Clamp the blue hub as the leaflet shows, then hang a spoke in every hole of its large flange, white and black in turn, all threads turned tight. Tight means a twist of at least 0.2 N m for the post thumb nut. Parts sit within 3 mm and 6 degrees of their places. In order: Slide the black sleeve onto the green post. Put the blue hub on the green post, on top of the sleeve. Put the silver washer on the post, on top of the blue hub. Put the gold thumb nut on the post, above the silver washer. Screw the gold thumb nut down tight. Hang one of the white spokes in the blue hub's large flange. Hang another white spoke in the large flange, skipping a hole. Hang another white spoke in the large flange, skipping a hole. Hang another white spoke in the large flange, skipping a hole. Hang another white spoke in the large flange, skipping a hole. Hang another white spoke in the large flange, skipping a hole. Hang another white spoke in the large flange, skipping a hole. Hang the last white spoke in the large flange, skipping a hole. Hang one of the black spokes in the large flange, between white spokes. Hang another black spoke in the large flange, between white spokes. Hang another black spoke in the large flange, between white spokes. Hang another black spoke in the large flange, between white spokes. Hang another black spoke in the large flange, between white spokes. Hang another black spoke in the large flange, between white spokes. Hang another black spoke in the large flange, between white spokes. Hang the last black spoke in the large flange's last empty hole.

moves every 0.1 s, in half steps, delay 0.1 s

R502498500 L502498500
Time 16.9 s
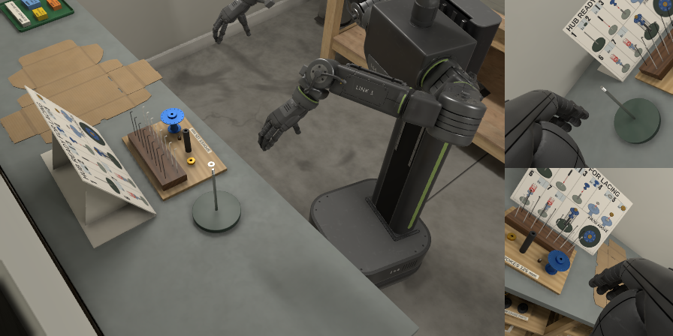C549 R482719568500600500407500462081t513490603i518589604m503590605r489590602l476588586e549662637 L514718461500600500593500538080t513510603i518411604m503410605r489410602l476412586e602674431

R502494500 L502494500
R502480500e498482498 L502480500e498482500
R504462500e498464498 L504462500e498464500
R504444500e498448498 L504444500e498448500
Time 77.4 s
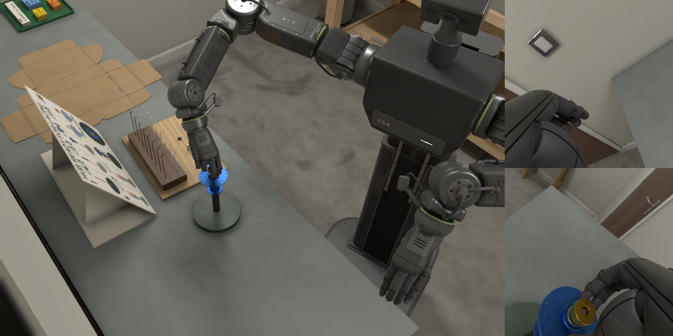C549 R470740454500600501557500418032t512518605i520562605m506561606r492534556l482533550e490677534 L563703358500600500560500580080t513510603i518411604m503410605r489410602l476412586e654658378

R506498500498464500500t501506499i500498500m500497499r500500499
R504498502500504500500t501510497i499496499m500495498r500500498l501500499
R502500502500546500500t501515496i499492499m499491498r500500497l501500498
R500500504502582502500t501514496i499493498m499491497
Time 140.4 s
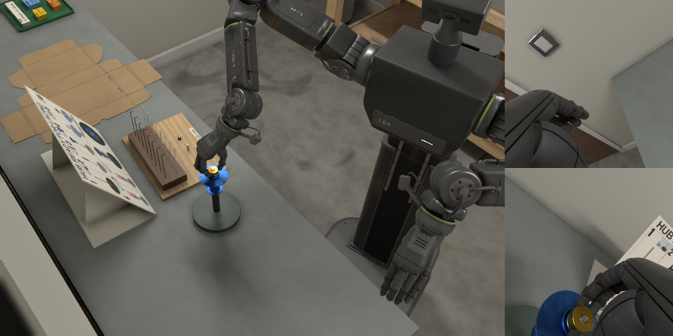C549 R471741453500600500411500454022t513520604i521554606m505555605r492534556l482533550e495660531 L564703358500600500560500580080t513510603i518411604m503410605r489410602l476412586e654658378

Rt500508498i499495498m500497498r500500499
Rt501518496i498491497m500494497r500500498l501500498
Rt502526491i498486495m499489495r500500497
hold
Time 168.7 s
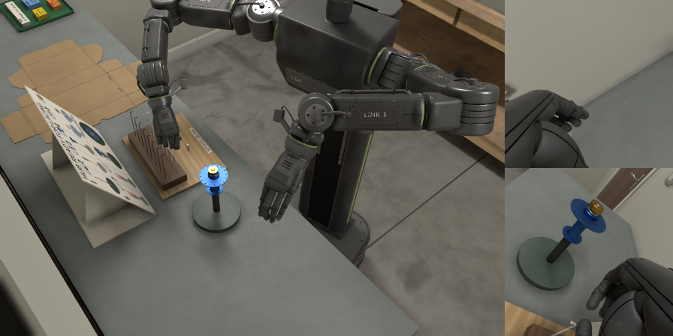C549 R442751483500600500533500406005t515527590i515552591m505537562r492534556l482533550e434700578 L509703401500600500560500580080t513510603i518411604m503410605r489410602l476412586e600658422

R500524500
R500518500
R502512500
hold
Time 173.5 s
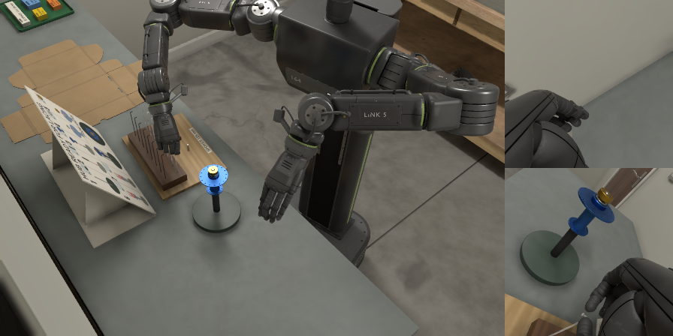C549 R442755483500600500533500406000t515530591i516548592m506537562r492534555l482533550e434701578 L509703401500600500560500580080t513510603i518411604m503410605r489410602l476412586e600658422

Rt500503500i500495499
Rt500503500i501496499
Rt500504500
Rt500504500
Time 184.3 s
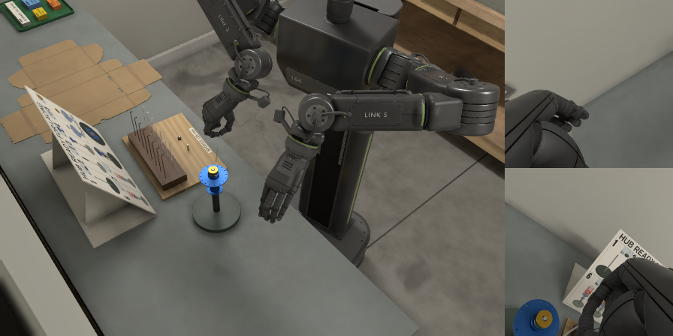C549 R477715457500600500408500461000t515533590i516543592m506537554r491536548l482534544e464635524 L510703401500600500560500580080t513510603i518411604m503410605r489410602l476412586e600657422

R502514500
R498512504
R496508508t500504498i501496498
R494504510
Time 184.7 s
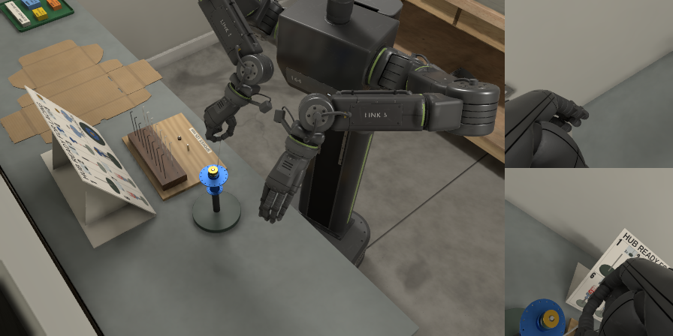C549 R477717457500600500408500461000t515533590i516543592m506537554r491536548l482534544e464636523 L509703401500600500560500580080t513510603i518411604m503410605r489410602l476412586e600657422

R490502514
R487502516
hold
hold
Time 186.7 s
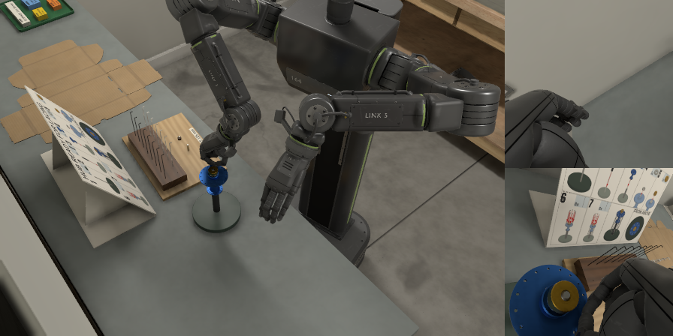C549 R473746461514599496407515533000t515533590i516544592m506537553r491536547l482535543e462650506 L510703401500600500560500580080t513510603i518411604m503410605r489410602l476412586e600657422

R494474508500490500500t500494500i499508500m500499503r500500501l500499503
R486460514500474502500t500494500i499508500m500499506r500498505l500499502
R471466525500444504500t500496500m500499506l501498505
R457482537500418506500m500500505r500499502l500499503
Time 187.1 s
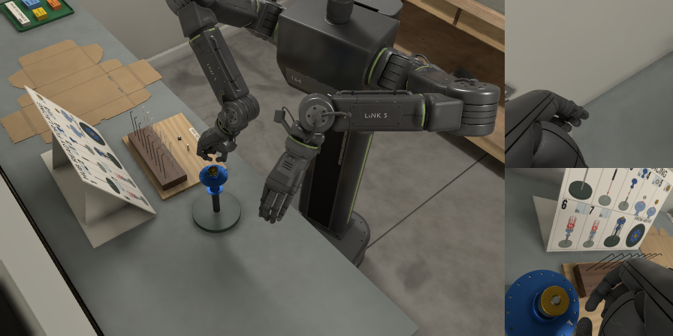C549 R471741463514599497403514520005t515527590i515552592m506536559r492534551l482534546e460647511 L510703401500600500560500580080t513510603i518411604m503410605r489410602l476412586e600657422

R446500546500400506500m500500503r500500502l500500503e429506596
R444510550500394506500r500499502l500500501e402542617
R444514550498392506500m500500501l500500501e383582642
R444516550496392506500r500500502l500500501e384614668
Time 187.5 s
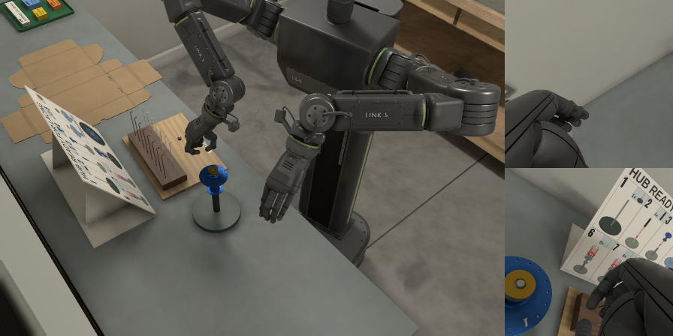C549 R462742470510599505409511461005t515527590i515552592m506536562r492533554l482533548e445652530 L510703401500600500560500580080t513510603i518411604m503410605r489410602l476412586e600657422

R442516550494392506500e403636689
R442516550492394506500e435646694
R442516550492394506500r500500501e470642687
R442518552492392506500e498630668
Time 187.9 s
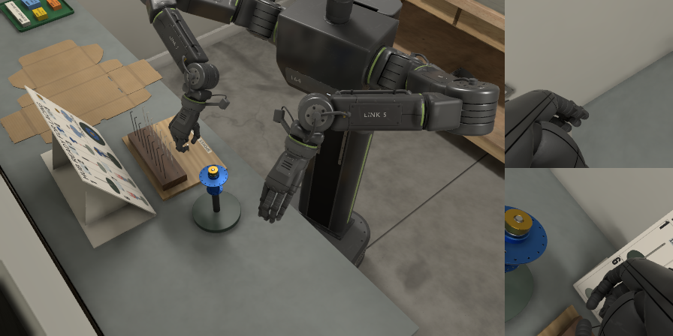C549 R452745478505600506449508414005t515527590i515552592m506536562r492534555l482534549e432674562 L509702402500600500560500580080t513510603i518411604m503410605r489410602l476412586e600657422

R440518552490392504500e517610639
R440516550490394502500l501499501e523578601
R442512544490402502500e520546561
R453508536490416500500e513518530
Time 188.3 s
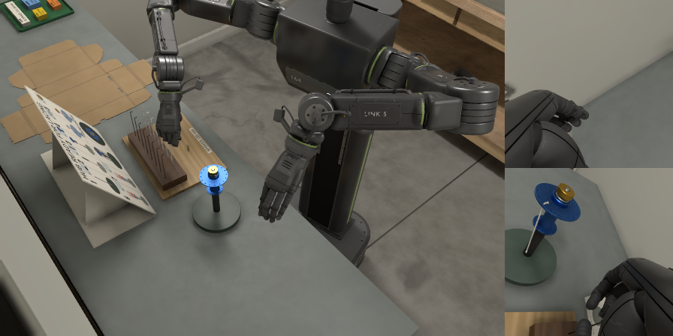C549 R443748486501600504501504400005t515527590i515552592m506536562r492533555l482533550e434688579 L509702402500600500560500580080t513510603i518411604m503410605r489410602l476412586e600657422

R469504523492444500500e504508510
R488500512494470500500
hold
hold
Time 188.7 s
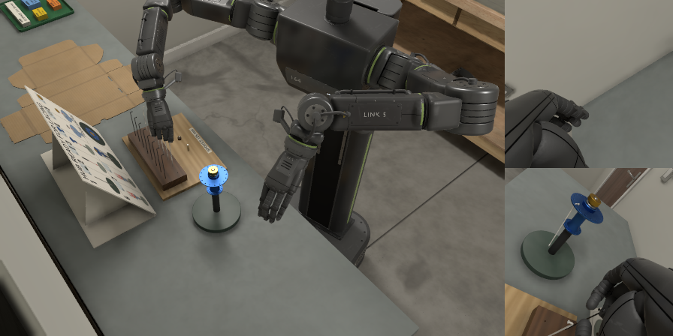C549 R438749490501600500532500405005t515527590i515552592m506536562r492533556l482533550e436691583 L509703401500600500560500580080t513510603i518411604m503410605r489410602l476412586e600657422

hold
hold
R502500500
hold
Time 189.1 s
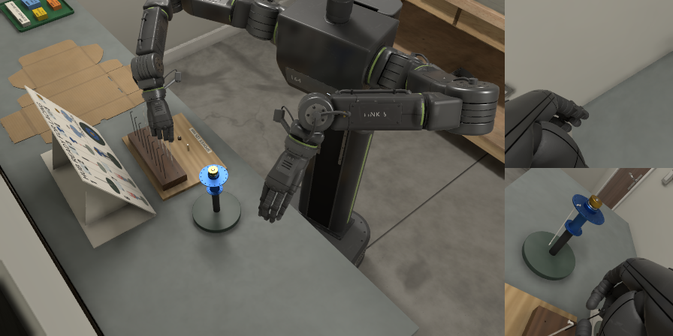C549 R438749490500600500533499406005t515527590i515552592m506536562r492533556l482533550e436691584 L509702401500600500560500580080t513510603i518411604m503410605r489410602l476412586e600657422

hold
hold
R502510500
R502520500
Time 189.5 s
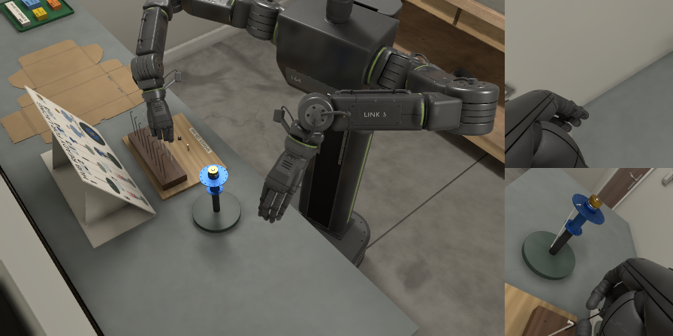C549 R438749489500600500533499406005t515527590i515552592m506536562r492533556l482533550e436691583 L509703401500600500560500580080t513510603i518411604m503410605r489410602l476412586e600657422

R502528498502500500500
R504528498
R504524498
R504520500
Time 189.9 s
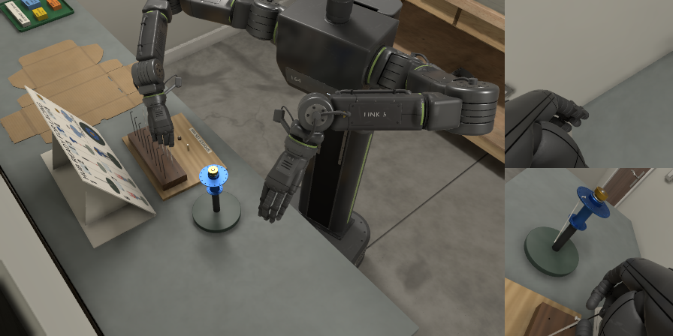C549 R438754489501600501533500406005t515527590i515552592m506536562r492533556l482533550e435691582 L509703401500600500560500580080t513510603i518411604m503410605r489410602l476412586e600657422

hold
hold
hold
Rt500502500i500497499
Rt500504500i501494499
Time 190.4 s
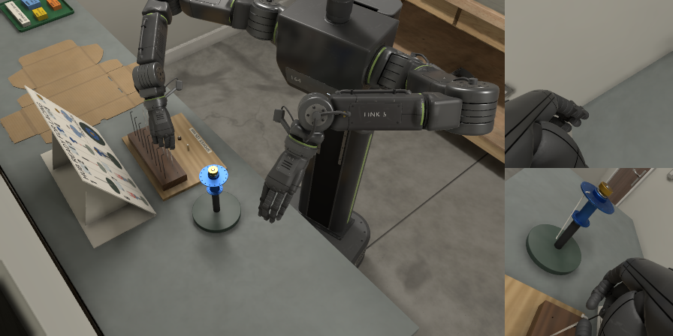C549 R438756489501600500533500406005t515527590i515552592m506536562r492533556l482533550e435691581 L509703401500600500560500580080t513510603i518411604m503410605r489410602l476412586e600657422

Rt500504500
Rt500503500i501495500
Rt500503500i500496500
Ri500496500
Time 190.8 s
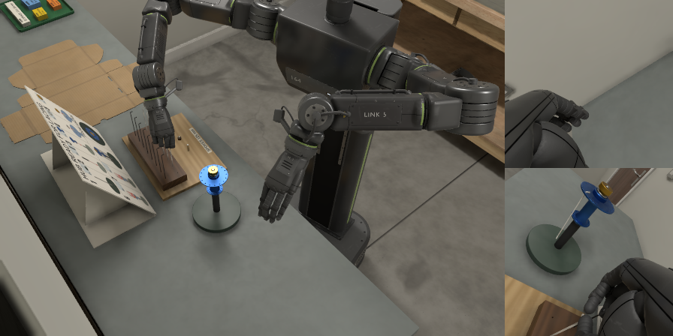C549 R438756489500600500533500406000t515531590i516545591m506536562r492533556l482533550e435691581 L509703401500600500560500580080t513510603i518411604m503410605r489410602l476412586e600657422

Rt500503500
Rt500504500
Rt500500499
Rt500502498i501496498r500501499l500500499
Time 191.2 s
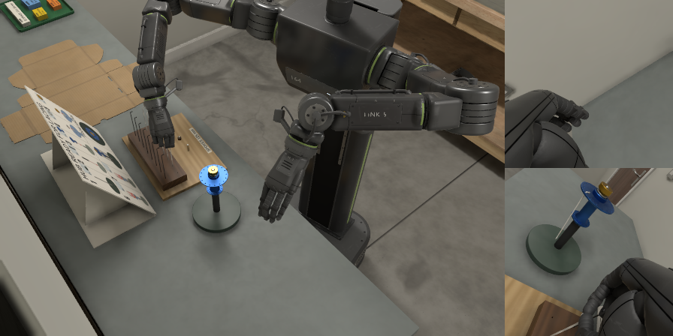C549 R438755489500600500533500406000t515533591i516544592m506536562r492533556l482533550e435691581 L509703401500600500560500580080t513510603i518411604m503410605r489410602l476412586e600657422

Rt500504497i501494496m500500498r500500498l500500498
Rt501506497i501494496m500500497r500500497
Rt501507497i501493496l501500498
R502490500t502508496m500500497r500500498l501500498
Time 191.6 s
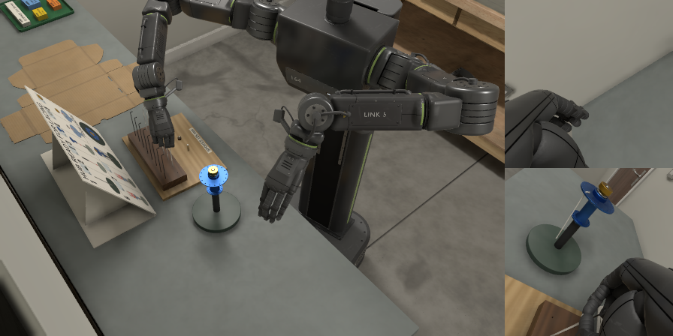C549 R438756489501600501533500406000t514533590i516543592m506536560r492533553l482533548e435691581 L509703401500600500560500580080t513510603i518411604m503410605r489410602l476412586e600657422

R500482500t501508496i501492495r500500498
R500472500t502510495m500500497r500500498l500500498
R502468502t503508496r500500498l500500498
Rt504504498i500496498m500500497r500500498
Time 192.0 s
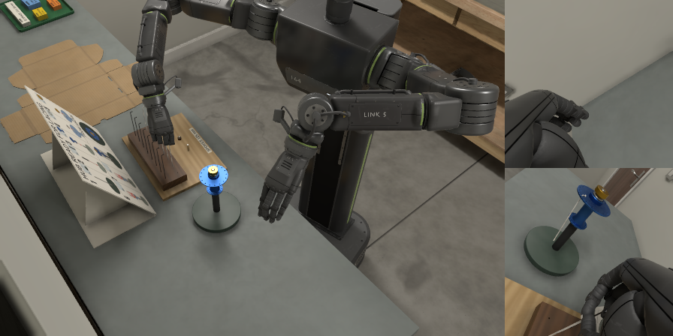C549 R437752489500600500533500405000t512533590i516542592m506536556r492533551l482533546e435691582 L509703401500600500560500580080t513510603i518411604m503410605r489410602l476412586e600657422

Rm500501498r500501498l500501499
R502496500
hold
Rt505505498m500500501r499501500l500501500
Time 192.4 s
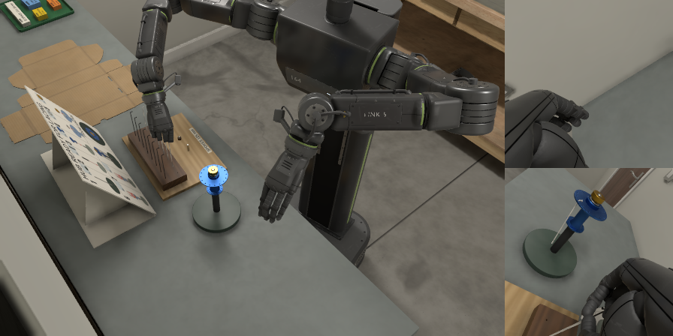C549 R438751489500600500533500405000t512533590i516542592m506537554r492534549l482534545e435691582 L509703401500600500560500580080t513510603i518411604m503410605r489410602l476412586e600657422

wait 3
R504498498
Rm500500501
hold
hold
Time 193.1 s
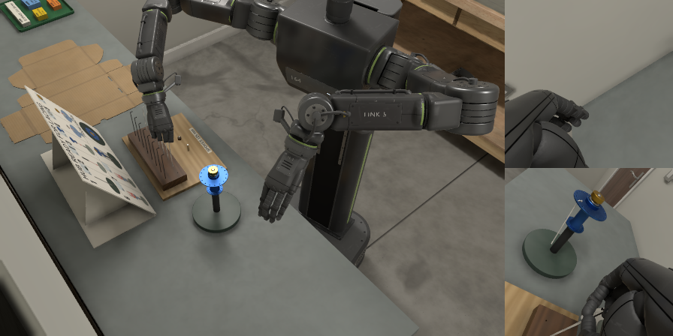C549 R438751489501600501533500405000t512533590i516542592m506537555r491535549l482535545e435691582 L509703401500600500560500580080t513510603i518411604m503410605r489410602l476412586e600657422

Rr500500501
Rl500499501
hold
R502488502
R504472502l501500500
R504452502m500500501
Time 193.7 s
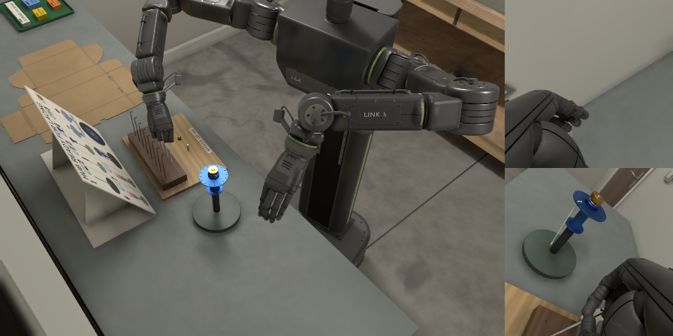C549 R438749489500600501533500406000t512533590i516542592m506537556r491535550l482534545e435691582 L509703401500600500560500580080t513510603i518411604m503410605r489410602l476412586e600657422

R502434500
R502414500
R502396500
R508386496500506500500
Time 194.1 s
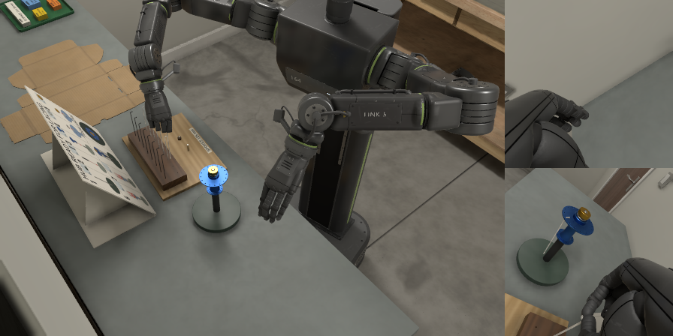C549 R438736489500600500533500405000t512533590i516542592m506537557r491535550l482534545e436689583 L509703401500600500560500580080t513510603i518411604m503410605r489410602l476412586e600657422

R516384487500514500500l500500501
R529400475500524500500
R539426465500534500500
R545450460500542500500
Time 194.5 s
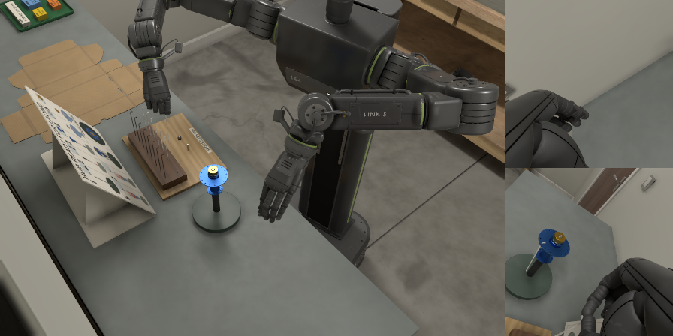C549 R441719485500600500521500402000t512533590i516542592m506537557r491535550l482534546e435685581 L509703402500600500560500580080t513510603i518411604m503410605r489410602l476412586e600657422

R547464458500546500500
R548472456500546500500
R550474456498546500500e494450446
R550476456498546500500
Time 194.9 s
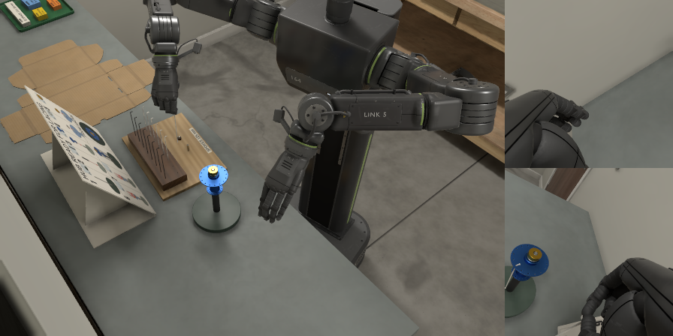C549 R449714478500600501494501400000t512533590i516542592m506537557r491535550l482534546e434679573 L509703401500600500560500580080t513510603i518411604m503410605r489410602l476412586e600657422

R550474456498546500500
R550474456500546500500
R550474456498546500500
R550476456498546500500e515434416
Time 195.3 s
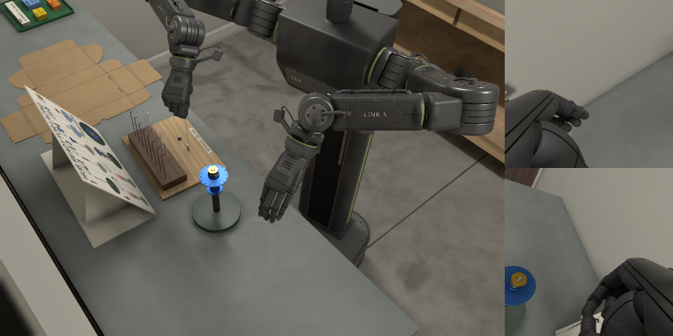C549 R457710470500600501468501405000t512533590i516542592m506537557r491535550l482534546e434669561 L509703401500600500560500580080t513510603i518411604m503410605r489410602l476412586e600657422

R550476456498546500500e527424415
R547484458498544500500e537420417
R543500461500540500500e543426421
R533516473500532500500e536446435
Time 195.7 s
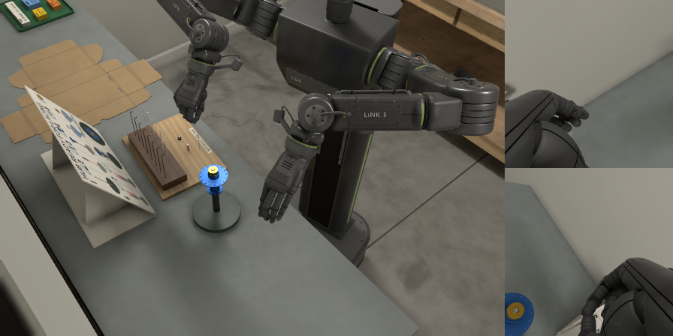C549 R465707462500600500445501417000t512533590i516542592m506537557r491535550l482534546e439656548 L509703401500600500560500580080t513510603i518411604m503410605r489410602l476412586e600657422

R519532485
R508532496
hold
R500508504
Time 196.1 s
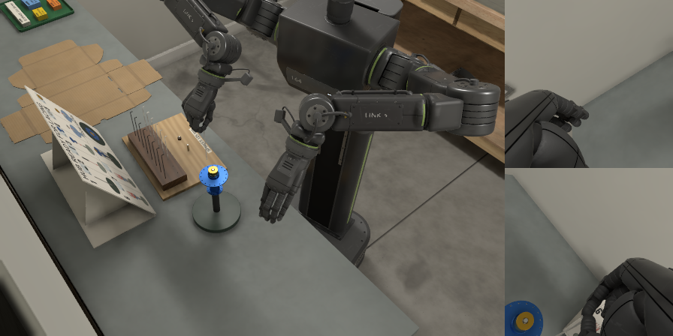C549 R467712460500600500438501421000t512533590i516542592m506537557r491535550l482534546e441653542 L509703401500600500560500580080t513510603i518411604m503410605r489410602l476412586e600657422

hold
hold
hold
R502506494
R502512490
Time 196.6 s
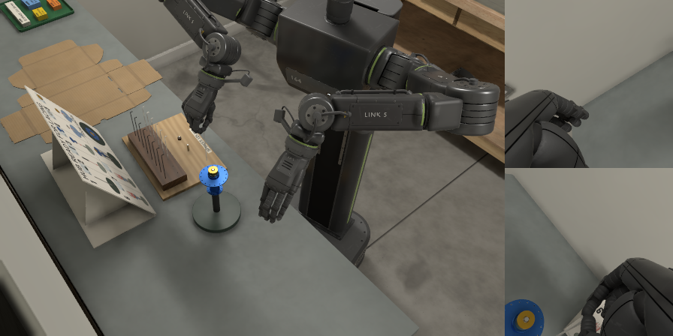C549 R467712460500600500438501421000t512533590i516542592m506537557r491535550l482534546e441653542 L510703401500600500560500580080t513510603i518411604m503410605r489410602l476412586e600657422

R504518488
R504518490
R504516496
R502514500
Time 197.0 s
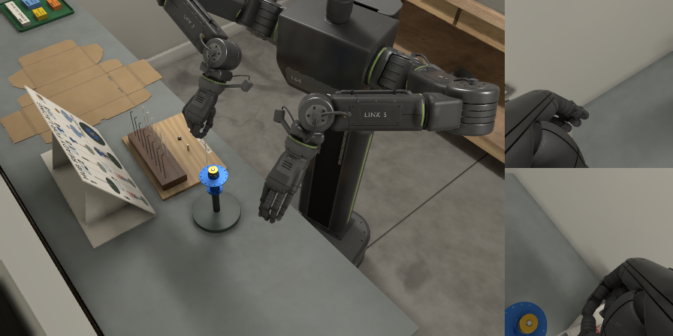C549 R467715458501600500438501421000t512533590i516542592m506537557r491535550l482534546e441654539 L509703401500600500560500580080t513510603i518411604m503410605r489410602l476412586e600657422

R502512502
R500510504
hold
R500502502
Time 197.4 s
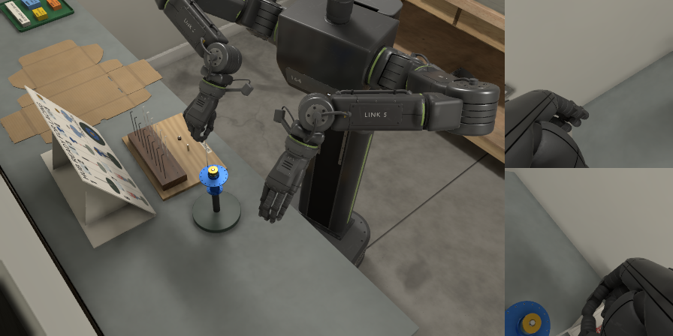C549 R467717458501600500438501421000t512533590i516542592m506537557r491535550l482534546e441655539 L509703401500600500560500580080t513510603i518411604m503410605r489410602l476412586e600657422

hold
hold
R502522504502510498500m500500501r500500501
R500550506506522494500e503508468
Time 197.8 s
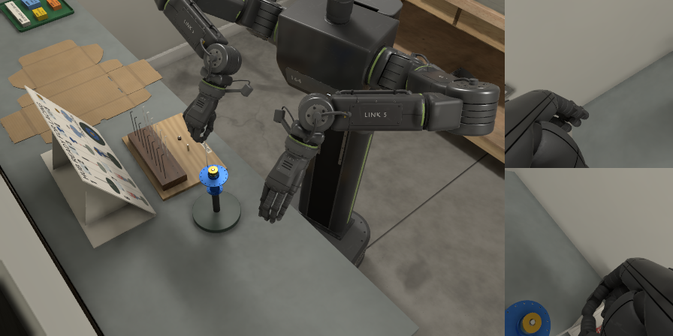C549 R467718458501600500438501421000t512533590i516542592m506537557r491535550l482534546e441655539 L509703401500600500560500580080t513510603i518411604m503410605r489410602l476412586e600657422

R498582510512544488500m500500502r500500502l501500501e508514444
R496600510515562484500e519508427
R498608510513564484500e519516423
R498604508508552488500e512526432
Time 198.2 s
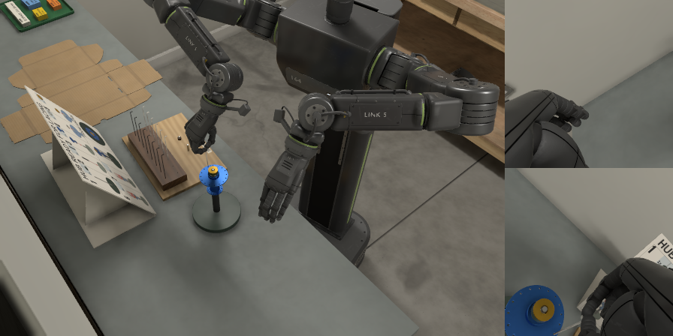C549 R467734459510599506418512444000t512533590i516542592m506537559r491535552l482534547e443657528 L509703401500600500560500580080t513510603i518411604m503410605r489410602l476412586e600657422

R500584508504532494500
R500560506502516498500t503504498i500497498
Rt501501499i500499499
Rt500499500i500501500
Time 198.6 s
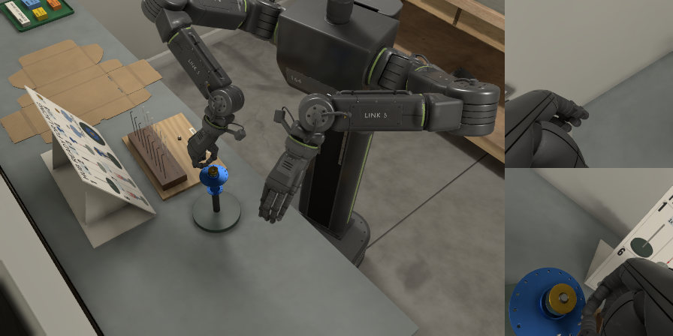C549 R467746460514599507411515457000t512533590i516542592m506537559r491535552l482534547e443662521 L510703401500600500560500580080t513510603i518411604m503410605r489410602l476412586e600657422

R500500502t500499500
R498494504500498500500t500498501i500502501
R494474508500492500500t500497501i500503501
R487458518498482502500t501494500i499508500m500500501r500500501l500500501
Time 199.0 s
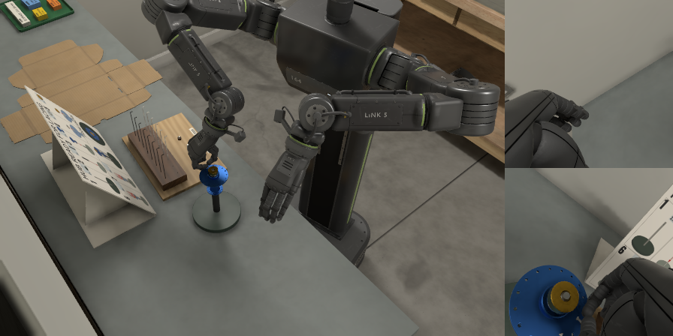C549 R466745460513599507411515456000t512531591i516544592m506537559r491535552l482534547e443661522 L509703401500600500560500580080t513510603i518411604m503410605r489410602l476412586e600657422

R471464535496460504500t502494500i499509500m500500502
R456484555496440506500t502497500m500500503r500500502l500500501
R448502564496430506500i499503500l500500501e445554636
R446512564496430504500e447582644
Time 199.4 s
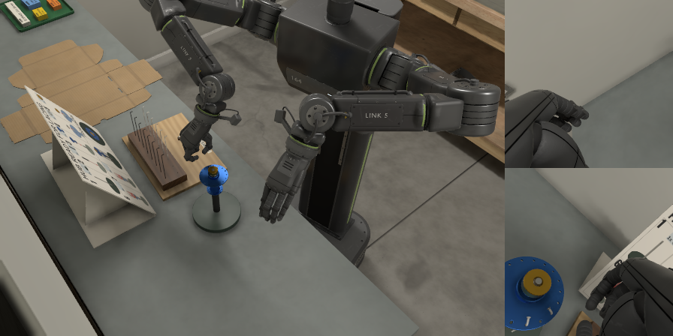C549 R460741467509599508428512432006t514526591i515552592m506537562r491535554l482534548e437663539 L510703401500600500560500580080t513510603i518411604m503410605r489410602l476412586e600657422

R448514560494432504500e459598647
R448516558494432504500r500499501e477598643
R450516560494432504500l500499501e495590636
R448516560494432504500e510580626
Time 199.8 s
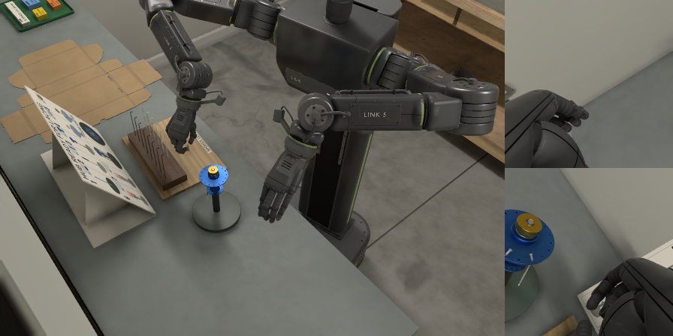C549 R452743476505600508455509411006t514526591i515553592m506537562r491534555l482534549e432675558 L509703401500600500560500580080t513510603i518411604m503410605r489410602l476412586e600657422

R448516560494434504500e518570613
R448514560492434502500m499500501e527554597
R448514560492434502500l501500500
R448514558492434500500
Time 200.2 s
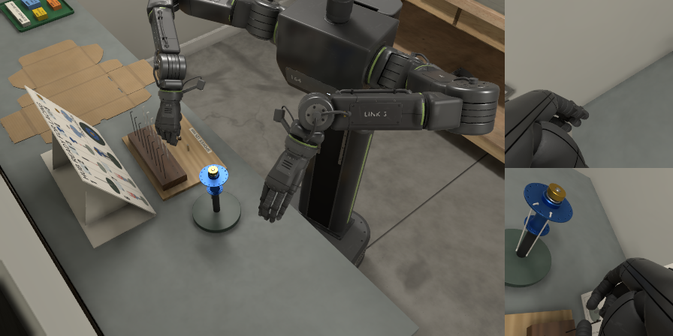C549 R443746486501600505493505400006t514526591i515553592m505537562r491534555l482533550e434688578 L509702402500600500560500580080t513510603i518411604m503410605r489410602l476412586e600657422

R452512552492436500500
R458510547492444500500
R475506531494462500500
hold
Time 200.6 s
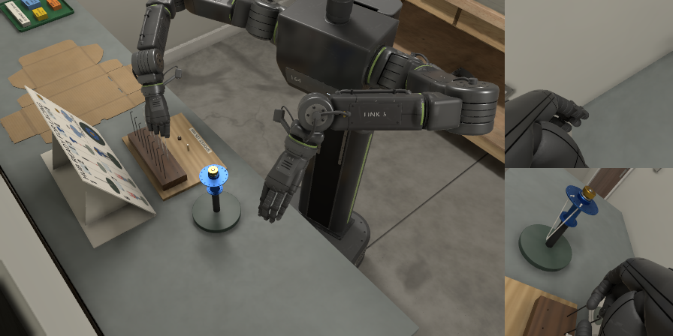C549 R435748494501600500527500404006t514526591i515553592m505537563r491534555l482533550e438692588 L509703401500600500560500580080t513510603i518411604m503410605r489410602l476412586e600657422

R498500506500492502500
hold
hold
hold
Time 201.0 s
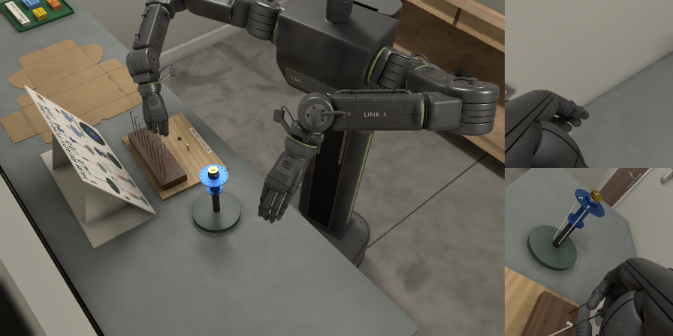C549 R434749495500600500533500405006t514526591i515553592m505537563r491534555l482533550e438693589 L509703401500600500560500580080t513510603i518411604m503410605r489410602l476412586e600657422

hold
hold
hold
hold
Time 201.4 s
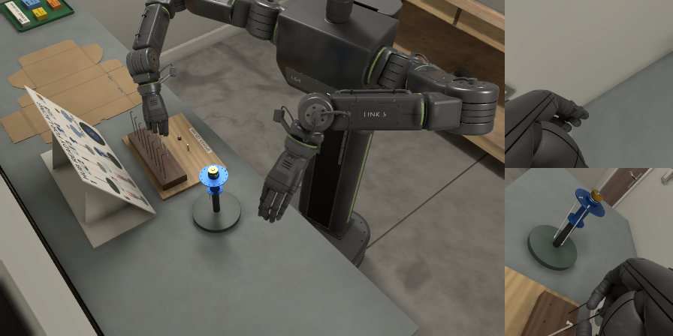C549 R434749496500600500533500405006t514526591i515553592m505537563r491534555l482533550e438693589 L509703401500600500560500580080t513510603i518411604m503410605r489410602l476412586e600657422

hold
hold
hold
hold
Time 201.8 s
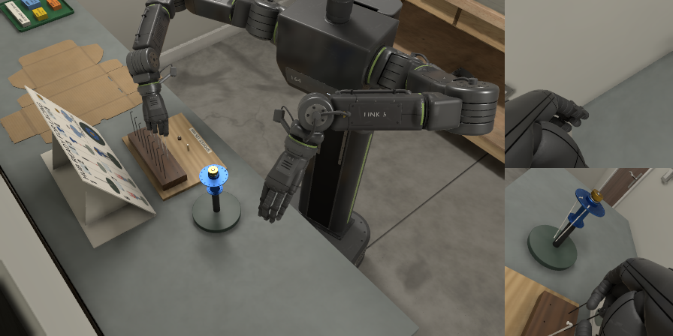C549 R434749495500600500533500405006t514526591i515553592m505537563r491534555l482533550e438693589 L509703401500600500560500580080t513510603i518411604m503410605r489410602l476412586e600657422

hold
hold
hold
hold
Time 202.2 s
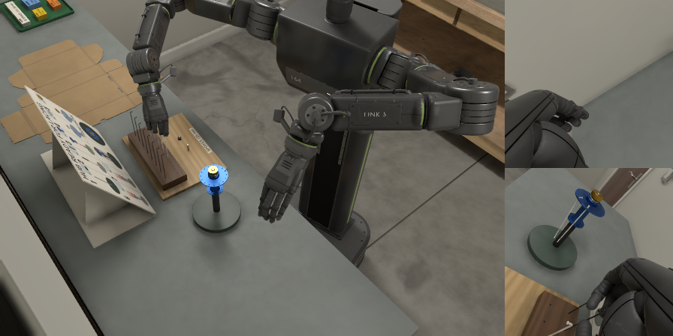C549 R434749495500600500533500405006t514526591i515553592m505537563r491534555l482533550e438693589 L509703401500600500560500580080t513510603i518411604m503410605r489410602l476412586e600657422

hold
hold
hold
R504510500
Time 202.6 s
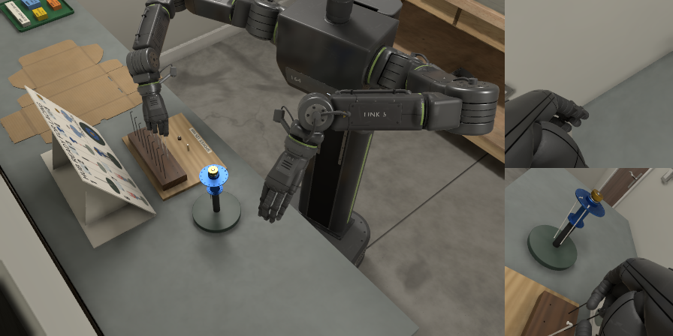C549 R434749495500600500533500405006t514526591i515553592m505537563r491534555l482533550e438693589 L509703401500600500560500580080t513510603i518411604m503410605r489410602l476412586e600657422

R504522500
R504530502
R502528502
R502524500
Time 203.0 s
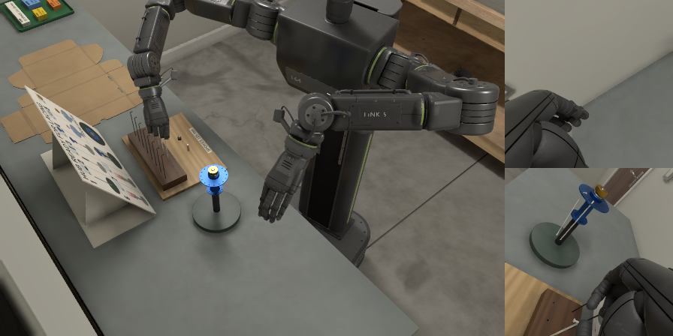C549 R434753496500600500533500405006t514526591i515553592m505537563r491534555l482533550e438693588 L509703401500600500560500580080t513510603i518411604m503410605r489410602l476412586e600657422

R502518500500500500500
hold
hold
hold
